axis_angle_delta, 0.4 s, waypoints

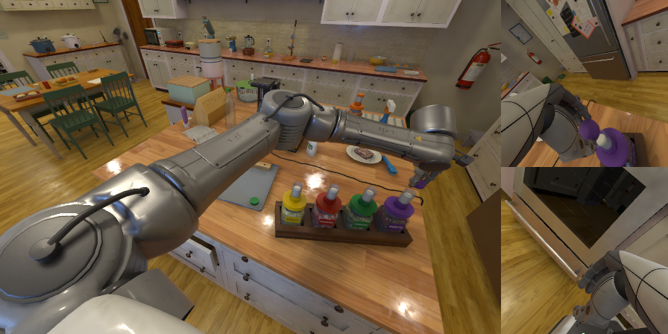R -20 -319 471, 0 1 -100, -93 -37 -1, 30, tips 15 28 134, 25 74 135, 6 74 135, -11 74 131. L 773 -130 1185, -1 -1 -100, -88 48 0, 32, tips 14 -26 134, 26 -74 135, 7 -74 135, -11 -47 60. Base. Head 35 40. Camera 124 46 1604, 62 44 -64, 57 -82 0

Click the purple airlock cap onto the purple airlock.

right position: 0.0 0.0 0.0; rotation: -0.99 0.14 0.02 0.1; gripper: 3.0; thumb: 0.0 0.0 0.0; index: 0.0 0.0 0.0
left position: 0.2 0.5 -2.9; rotation: -0.87 0.49 0.00 5.4; gripper: 1.7; thumb: 0.2 -2.1 -0.6; index: -0.1 1.0 -0.3; middle: 0.0 1.1 -0.4; ring: 0.0 0.0 0.0
base: 0.0 0.0 0.0
